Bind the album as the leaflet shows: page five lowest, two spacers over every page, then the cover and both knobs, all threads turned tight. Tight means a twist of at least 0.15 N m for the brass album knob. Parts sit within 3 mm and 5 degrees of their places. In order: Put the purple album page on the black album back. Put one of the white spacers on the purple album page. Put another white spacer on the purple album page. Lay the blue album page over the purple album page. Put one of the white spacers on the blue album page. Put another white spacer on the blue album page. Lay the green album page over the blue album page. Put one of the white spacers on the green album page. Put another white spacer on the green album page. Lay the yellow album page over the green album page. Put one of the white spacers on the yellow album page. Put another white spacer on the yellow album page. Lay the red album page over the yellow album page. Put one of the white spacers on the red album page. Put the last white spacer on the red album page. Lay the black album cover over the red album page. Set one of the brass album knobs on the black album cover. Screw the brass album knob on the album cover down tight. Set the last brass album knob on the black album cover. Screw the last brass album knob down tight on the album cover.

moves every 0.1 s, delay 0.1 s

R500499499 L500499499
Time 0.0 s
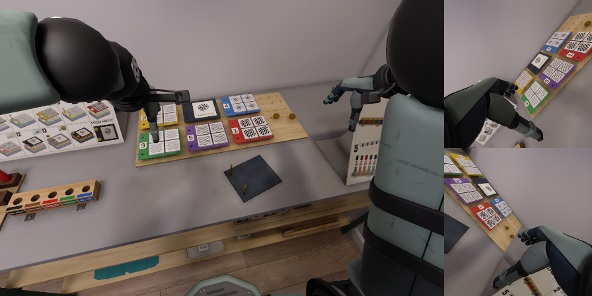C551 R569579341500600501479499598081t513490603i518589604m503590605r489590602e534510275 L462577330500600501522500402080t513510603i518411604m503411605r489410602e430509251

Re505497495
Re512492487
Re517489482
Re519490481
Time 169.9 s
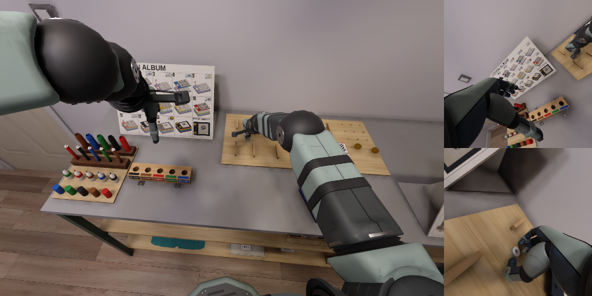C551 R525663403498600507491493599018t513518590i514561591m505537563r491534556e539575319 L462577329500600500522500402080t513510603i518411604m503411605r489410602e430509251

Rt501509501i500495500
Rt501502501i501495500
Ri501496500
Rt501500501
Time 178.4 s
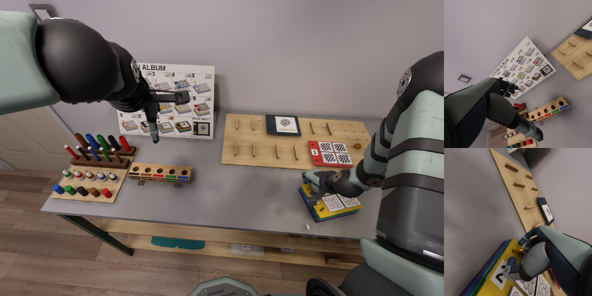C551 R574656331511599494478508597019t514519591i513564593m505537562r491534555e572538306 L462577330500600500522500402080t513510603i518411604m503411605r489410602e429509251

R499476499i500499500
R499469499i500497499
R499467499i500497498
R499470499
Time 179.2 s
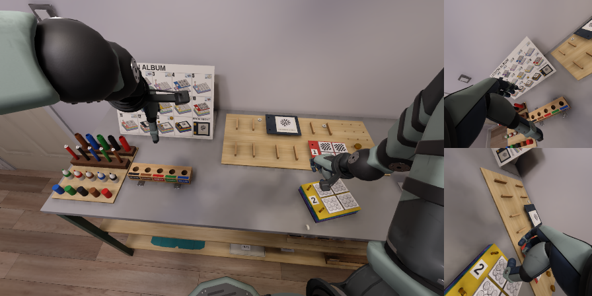C551 R575635331511599494478508597019t513518591i514561591m505537562r491534555e565520292 L462577330500600500522500402080t513510603i518411604m503411605r489410602e429509251

hold
hold
B495499500
B484499500
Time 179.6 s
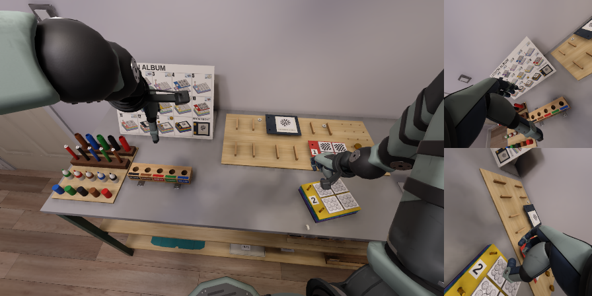C552 R575635331511599494478509597019t513518591i514561591m505537562r491534555e565520291 L462577329500600500522500402080t513510603i518411604m503411605r489410602e430509250

B469498499
B455497499
B447497499
B444497499
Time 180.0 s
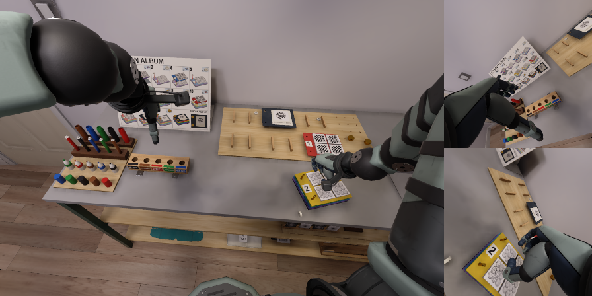C552 R575634330511599494478508597019t513518591i514561591m505537562r491534555e566519291 L462576328500600501522500402080t513510603i518411604m503411605r489410602e429509249

B448497499
B456497499
B468498499
B483499499
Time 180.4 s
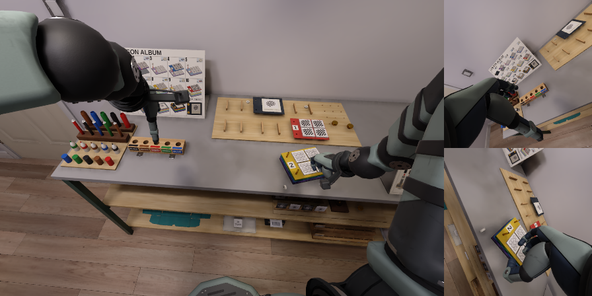C551 R574634332511599494478508597019t513518591i514561591m505537562r491534555e564520294 L462577330500600501522501402080t513510603i518411604m503411605r489410602e429510253

hold
R498500502
hold
hold
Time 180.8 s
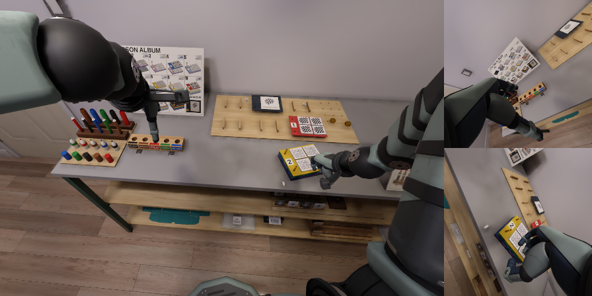C552 R574635331511599494478509597019t513518591i514561591m505537562r491534555e565520292 L462577330500600500522500402080t513510603i518411604m503411605r489410602e430509251

hold
hold
hold
hold
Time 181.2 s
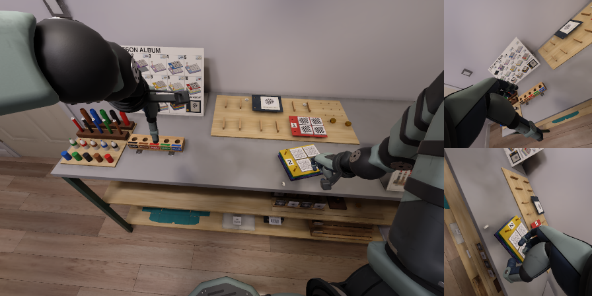C551 R574634331511599494478508597019t513518591i514561591m505537562r491534555e565520293 L462577330500600501522501402080t513510603i518411604m503411605r489410602e429509251

hold
hold
R492507502502500498500
R484516505505501495500
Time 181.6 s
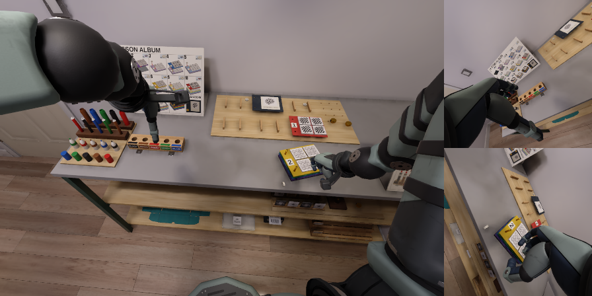C551 R573636332512599495478508597019t513518591i514561591m505537562r491534555e564521294 L462577330500600500522500402080t513510603i518411604m503411605r489410602e429509251

R477523508507501492500
R473527510508501490500
R473528510508501490500
R475525509508501491500
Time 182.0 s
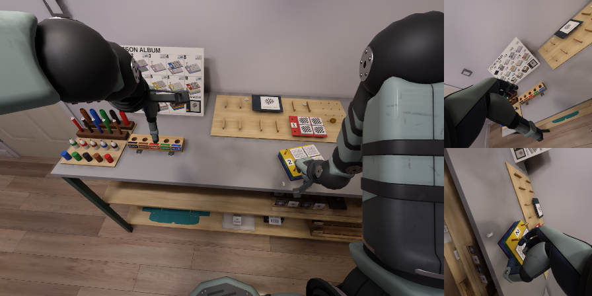C551 R563647337525597506480499598019t513518591i514561591m505537562r491534555e545533305 L462577330500600500522500402080t513510603i518411604m503411605r489410602e429509251

R480520507507501493500
R484515505505500495500
R492508502
hold
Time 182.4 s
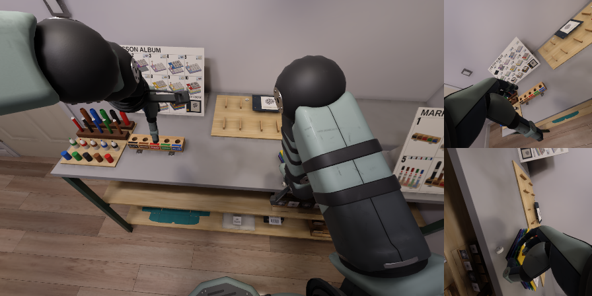C551 R556654340533594513480494598019t513518591i514561591m505537562r491534555e529543308 L462577329500600500522500402080t513510603i518411604m503411605r489410602e430509251

R501500499
hold
R500501499
R500508499
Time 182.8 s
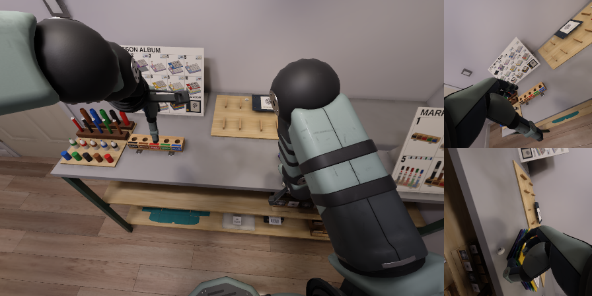C551 R556655340532594513480494598019t513518591i514561591m505537562r491534555e528544308 L462577329500600500522500402080t513510603i518411604m503411605r489410602e429509251

R500516499500501500500
R500518500
R500515500
R500510499
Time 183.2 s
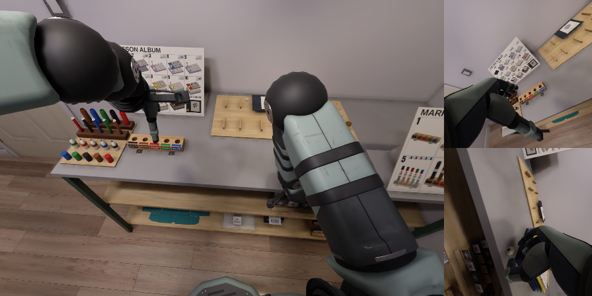C551 R556662340533594512481494598019t513518591i514561591m505537562r491534555e528551311 L462577329500600500522500402080t513510603i518411604m503411605r489410602e430509251

R500507498
hold
hold
hold
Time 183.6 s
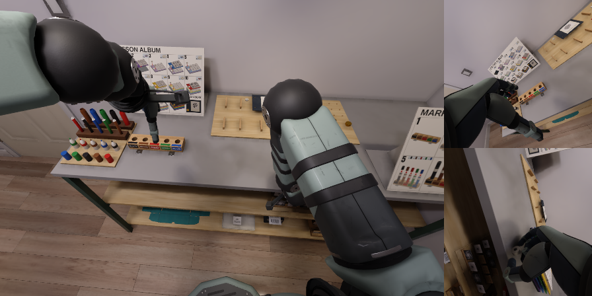C551 R556664340532594512481494598019t513518591i514561591m505537562r491534555e528554312 L462577329500600500522500402080t513510603i518411604m503411605r489410602e430509251

Rt501503500i501497500
Rt501507500i501493500
Rt501510500i501495500
Rt500503500i500495500
Ri500495501
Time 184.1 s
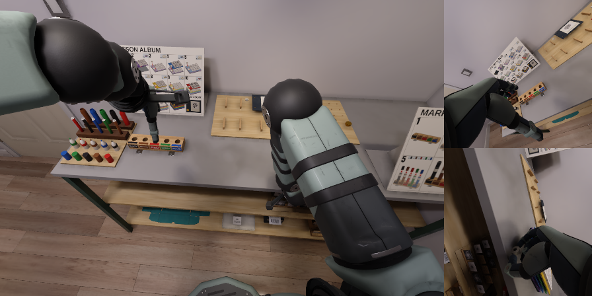C551 R556664340532594512481494598008t514525591i515554591m505537562r491534555e528553312 L462577329500600500522500402080t513510603i518411604m503411605r489410602e430509251

Rt500499500
R500500499t500502500i500498500
Rt500504499
Rt500501499i500497498m500500499
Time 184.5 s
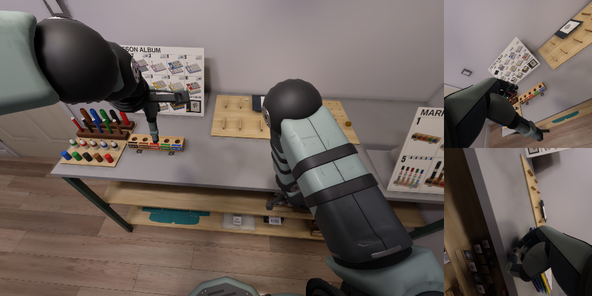C551 R556664340532594512481494598006t514525591i515552592m505537562r491534555e527554312 L462577329500600500522500402080t513510603i518411604m503411605r489410602e430509251

Rt500502498i501494497m500500497r500500497
hold
Rt501503499i501495499m500500497
Rm500500497r500500498
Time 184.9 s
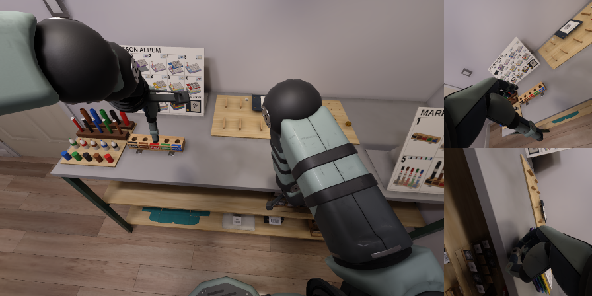C551 R556664340532594512481494598006t514525590i515550591m505537559r492534553e528554312 L462577329500600500522500402080t513510603i518411604m503411605r489410602e430509251

Rr500500498
Rm500500497r500500498
Rr500499499
Rm500500499
Rr500499499
Rr500499499
hold
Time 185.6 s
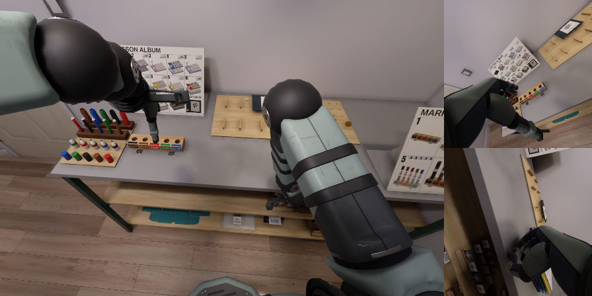C551 R556664340532594512481494598006t515525590i515550592m505537555r492532550e528554312 L462577329500600500522500402080t513510603i518411604m503411605r489410602e430509251

Rr500499500
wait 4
R499495500
R499492500
R495491503500500504500
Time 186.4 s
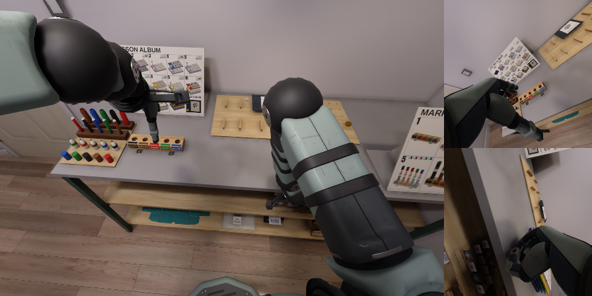C551 R556662340533594512481494598006t515525590i515550592m505537555r492532550e527552311 L462577329500600500522500402080t513510603i518411604m503411605r489410602e430509251

R491491507499500508500
R488494511498500512500
R487498514497500516500
R487500514497499518500
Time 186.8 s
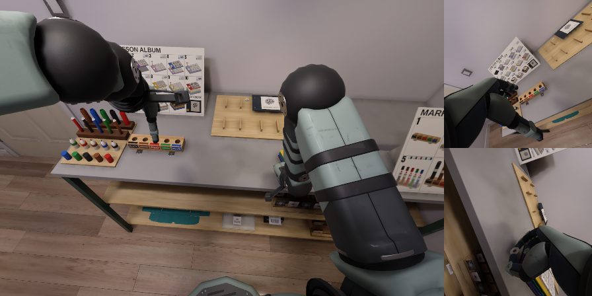C551 R551660345516598509482494598006t515525590i515550592m505537555r492532550e537546312 L462577329500600500522500402080t513510603i518411604m503411605r489410602e430509251

R488499513498499518500
R488499512497500518500
R487500511497500518500
R487500511498500518500
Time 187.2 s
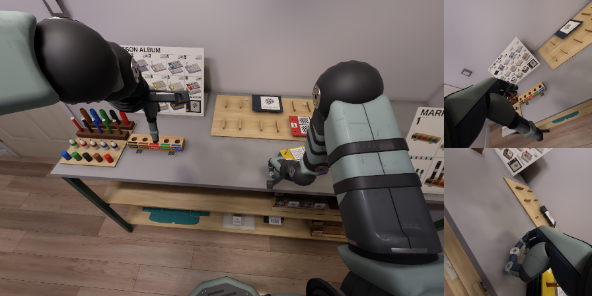C551 R544661351488599504483494598006t515525590i515550592m505537555r492532550e550548314 L462577329500600500522500402080t513510603i518411604m503411605r489410602e429509251

R487500512498500517500
R486501513497500517500
R486501513497499517500
R488504511498500513500
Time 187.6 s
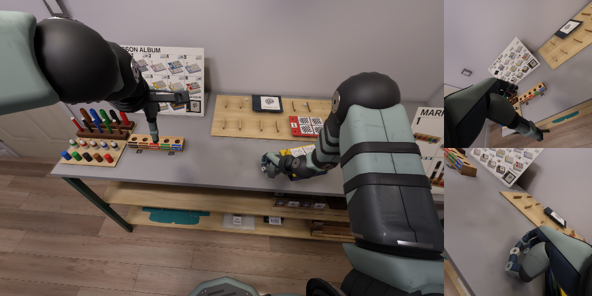C551 R537661356463593500484494598006t515525590i515550592m505537555r492532550e560554316 L462577329500600500522500402080t513510603i518411604m503411605r489410602e429509251

R490508509499500508500
R493509504500500504500
R497507500
R499503499
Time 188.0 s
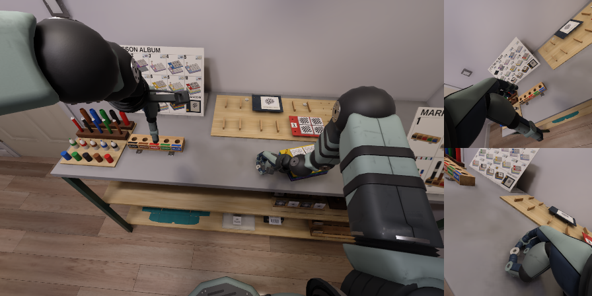C551 R534664359456590499484494599006t515525590i515550592m505537555r492532550e562560317 L462577329500600500522500402080t513510603i518411604m503411605r489410602e429509251

hold
hold
hold
Rt500501499i500498499
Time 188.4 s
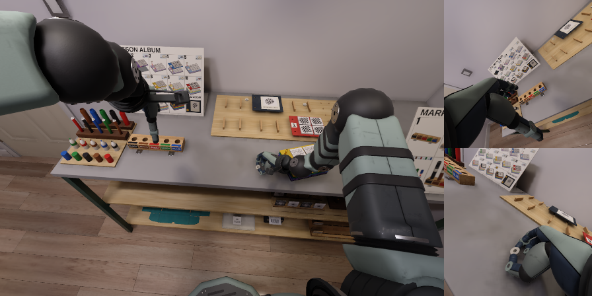C551 R534665359456590499485493599006t515525590i515550592m505537555r492532550e562561317 L462577329500600500522500402080t513510603i518411604m503411605r489410602e429509251

Rt500499500i500499500
Ri500501500
Rt500499500
Rt500499500i500501500
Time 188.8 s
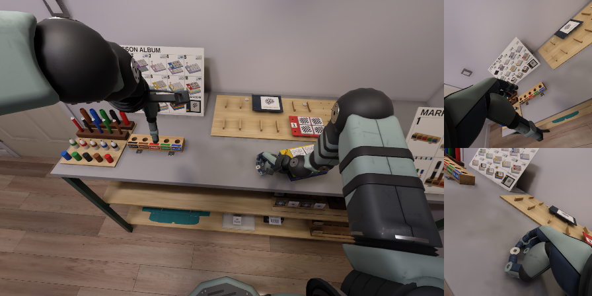C551 R534665359456590499485493599007t515524590i515551592m505537555r492532550e562561317 L462577329500600500522500402080t513510603i518411604m503411605r489410602e429509251

Rt500498500i500501500
Rt499494501i499505499
Rt499492501i499510499m500500503r500501503
R500499499t499495500m500500505r500501504
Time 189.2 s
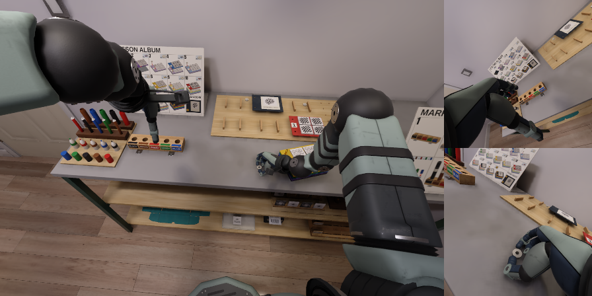C551 R534665359456590499485493599018t514517591i514559592m505536557r492532551e562561317 L462577329500600500522500402080t513510603i518411604m503411605r489410602e429509251

Ri499505500m500500505r500501504
Rm500500504r500501503
hold
hold
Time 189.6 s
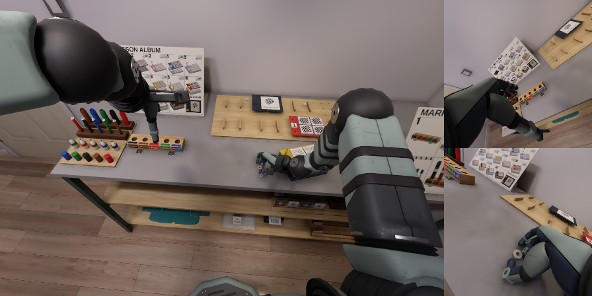C551 R534665359456590499485494599020t514516591i514562592m505536562r492534555e562561317 L462577329500600500522500402080t513510603i518411604m503411605r489410602e429509251

hold
R500498499501499494500
R500496499502499488500
R500495498503499486500t500501500
R500496498503499485500
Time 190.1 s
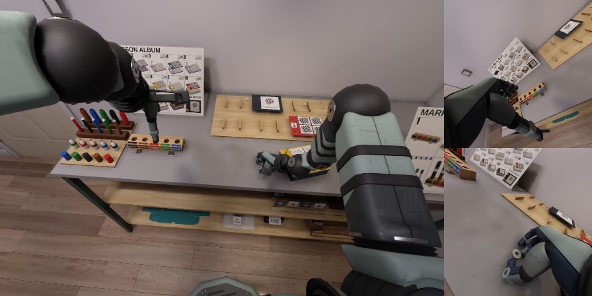C551 R535664359469595501482493598020t514517591i514562592m505536562r492534555e555556316 L462577329500600500522500402080t513510603i518411604m503411605r489410602e429509251

R500496499503499485500
R500496499503499485500
R500497498502499485500
R500496498502499487500
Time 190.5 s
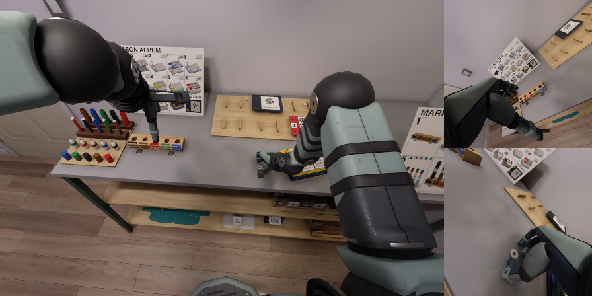C551 R536663359489599505480493598019t514517591i514562592m505536562r492534555e544551315 L462577329500600500522500402080t513510603i518411604m503411605r489410602e430509251

R500497499502499492500
R500499499501500497500
hold
hold
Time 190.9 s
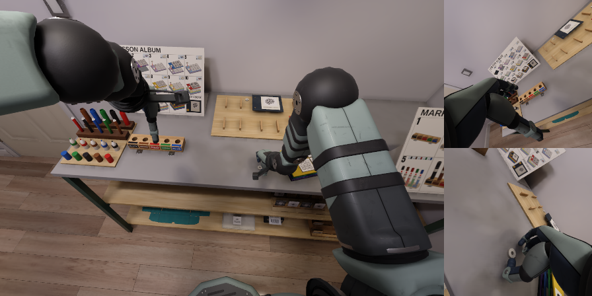C551 R536662359499600507479493597019t514517591i514562592m505536562r492534555e540550314 L462577329500600500522500402080t513510603i518411604m503411605r489410602e430509251

R500503499
R500507499
R500507499
R500505499
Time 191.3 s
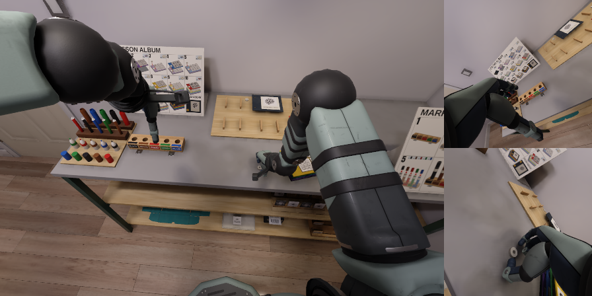C551 R536665359499600506479493597019t514517591i514562592m505536562r492534555e540552315 L462577329500600500522500402080t513510603i518411604m503411605r489410602e430509251

R500503499
hold
hold
hold
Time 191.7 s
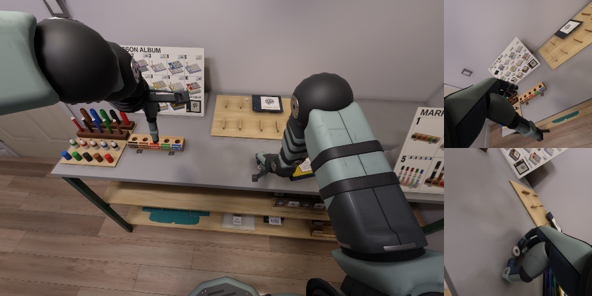C551 R536665359499600507479493597019t514517590i514562592m505536562r492534555e540553315 L462577329500600500522500402080t513510603i518411604m503411605r489410602e430509251

Rt500503501i500496500
Rt501507501i501493500
Rt501510501i501495500
Ri501495500
Rt500502500i500499499
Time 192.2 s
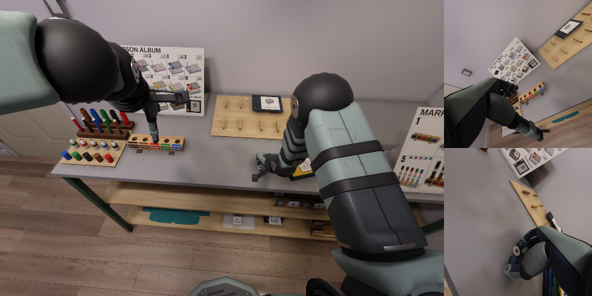C551 R536665359499600507479493597008t514525590i515555592m505536562r492534555e540552315 L462577330500600500522500402080t513510603i518411604m503411605r489410602e430509251

Rt500497499i500497498m500500499r500500499
Rt500499499i500495498m500500497r500500497
hold
Rm500500497r500500498
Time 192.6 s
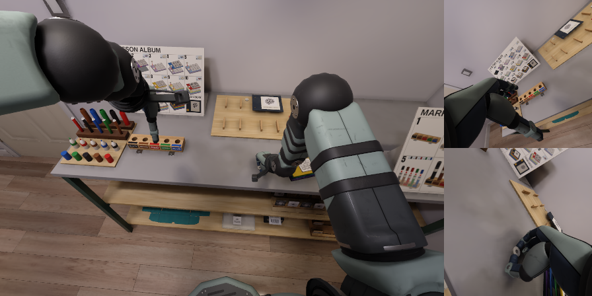C551 R536666359499600507479493597007t514524589i515551590m506536560r492534553e540553315 L462577329500600500522500402080t513510603i518411604m503411605r489410602e430509251

Rt500502500i500497500m500500497r500500498
Rt501502500r500500498
Rm500500497r500500498
Rt501502500i501495499r500501498
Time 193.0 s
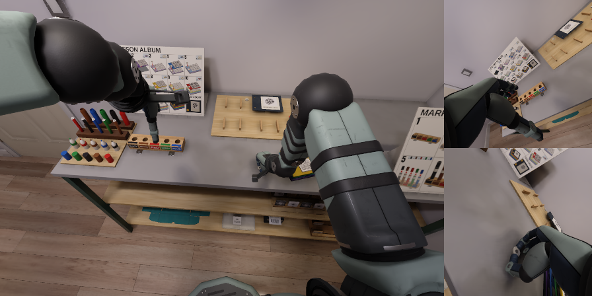C551 R536666359499600507479493597006t514526589i515551591m506537556r492534550e540553315 L462577329500600500522500402080t513510603i518411604m503411605r489410602e430509251

Rr500499499
hold
Rr500499499
Ri500496498r500499500
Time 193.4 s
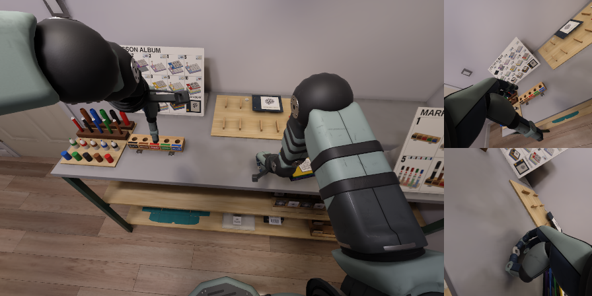C551 R536665359499600507479493597005t515525590i515551592m506536555r492533549e540553315 L462577329500600500522500402080t513510603i518411604m503411605r489410602e430509251

Rt500502499
hold
hold
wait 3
R500496499
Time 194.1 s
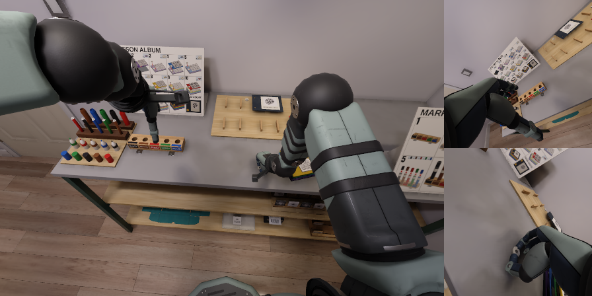C551 R536665359499600507479493597005t514526590i515551591m506536555r492532549e540553315 L462577329500600500522500402080t513510603i518411604m503411605r489410602e430509251

R500491499
R500484500500500500500i501496498
R500478500
R505472502499500500500
